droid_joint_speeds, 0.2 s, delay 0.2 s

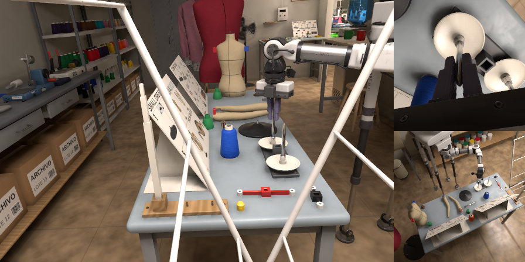R joints -57 94 83 101 85 96 99, 743 51 129, 0 0 -100, -58 81 0, 9. Torso joints 603. Base. Camera 1212 851 467, -22 -90 -38, -96 27 -8

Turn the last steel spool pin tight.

[0.02, -0.05, -0.08, 0.00, 0.04, 0.09, 1.90, 0.78, -0.012, 0.000, 0.000, 0.00]
